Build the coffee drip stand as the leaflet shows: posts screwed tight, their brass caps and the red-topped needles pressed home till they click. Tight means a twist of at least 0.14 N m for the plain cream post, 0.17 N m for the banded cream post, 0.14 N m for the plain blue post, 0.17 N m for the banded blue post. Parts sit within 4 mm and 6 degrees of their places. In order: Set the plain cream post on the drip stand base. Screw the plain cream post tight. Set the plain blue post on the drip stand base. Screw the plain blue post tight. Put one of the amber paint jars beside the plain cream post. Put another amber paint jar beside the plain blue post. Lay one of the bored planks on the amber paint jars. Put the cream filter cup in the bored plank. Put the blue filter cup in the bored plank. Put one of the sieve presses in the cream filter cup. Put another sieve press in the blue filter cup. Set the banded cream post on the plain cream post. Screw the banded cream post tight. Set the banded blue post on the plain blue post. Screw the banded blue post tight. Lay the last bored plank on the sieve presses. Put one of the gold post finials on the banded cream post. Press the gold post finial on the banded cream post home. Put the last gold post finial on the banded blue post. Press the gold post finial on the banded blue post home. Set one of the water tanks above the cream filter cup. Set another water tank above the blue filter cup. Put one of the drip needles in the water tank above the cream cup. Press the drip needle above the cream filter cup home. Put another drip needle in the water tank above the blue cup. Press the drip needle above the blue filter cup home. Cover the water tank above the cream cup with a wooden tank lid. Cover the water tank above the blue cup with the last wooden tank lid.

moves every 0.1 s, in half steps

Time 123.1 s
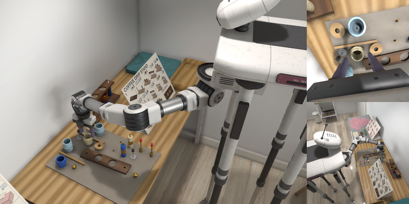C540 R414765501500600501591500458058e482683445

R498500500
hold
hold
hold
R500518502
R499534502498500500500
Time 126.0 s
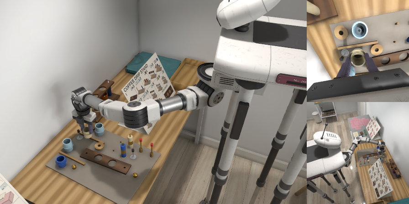C540 R414762504500600500591500458041e481680447

R502424580
R503436592
R502446598500498500500
R501454602
R501458604
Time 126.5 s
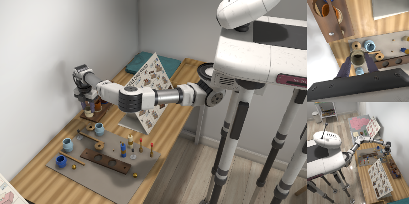C540 R414743528500600500591500459041e475673462

R501460604
R501462604
R502468606
R504476606
R504494596
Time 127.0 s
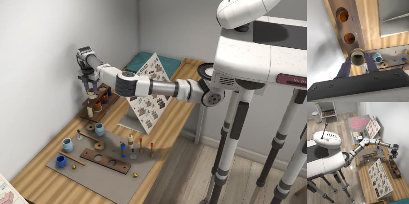C540 R415735552500600500591500459041e470670483

R502512580
R501524549500498500500
R501524522
R499514504
hold
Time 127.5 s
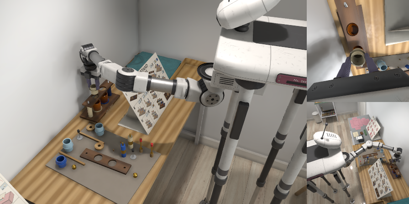C540 R415739566500600500592500460041e469674494

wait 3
R500500500
hold
hold
R502516500
R501530498502500501500
R501536498
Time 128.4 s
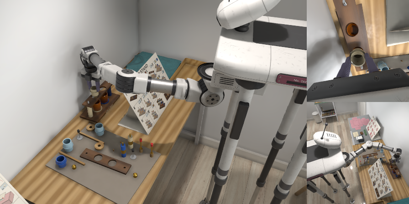C540 R415743566500600500592501460041e469675493

R500528498502500500500
R500530500
R500534500
R500534502
R500526502
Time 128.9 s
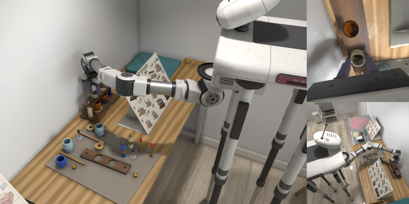C540 R415750566500600501592500460041e469679493

R500514500
hold
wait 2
R500502500500500500513
hold
hold
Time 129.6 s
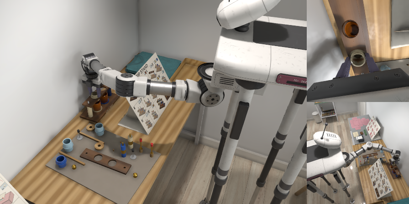C540 R415752566500600501592501460051e469680493

hold
R500496500
R500480498
R498460490
R492448465
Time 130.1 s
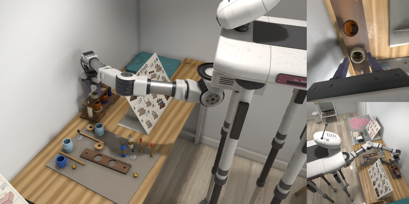C540 R415747565500600501592501460054e469678492

R484448438
R475466411
R472486398500502500500
R471504392
R471512392
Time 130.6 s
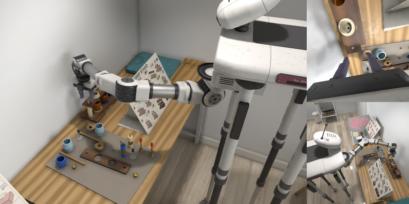C540 R409742541499600501591501459054e471674476

R471518392
R473520391498502499504
R473520393
R471518394
R471518392
